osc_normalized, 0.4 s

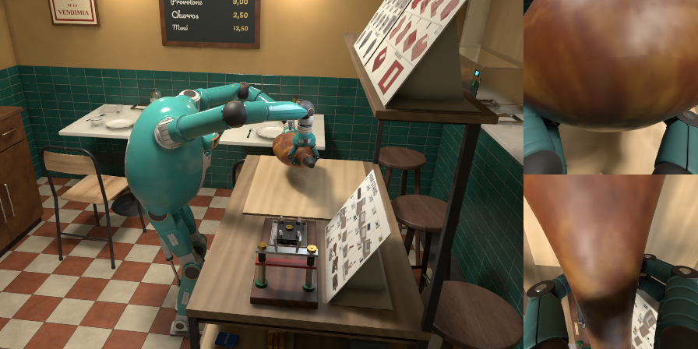R 563 -260 1062, 2 0 -100, 100 2 2, 19, tips 0 -19 130, 12 18 131, -12 16 130. L 549 60 999, 3 -91 -40, -99 2 -12, 101, tips 0 44 143, 12 -107 125, -12 -42 146. Base. Camera 343 -1857 1767, 3 91 -42, 100 -2 1

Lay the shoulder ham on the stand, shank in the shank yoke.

[-0.040, -0.326, 0.095, -0.007, 0.002, -0.080, 0.95, 0.000, 0.008, -0.002, 0.000, -0.006, 0.000, 0.000, 0.000, 0.000, 0.061, -0.321, 0.094, 0.012, 0.000, -0.084, -0.36, 0.000, 0.000, 0.000, 0.000, 0.000, 0.000, 0.000, 0.000, 0.000, 0.000, 0.000, 0.000]
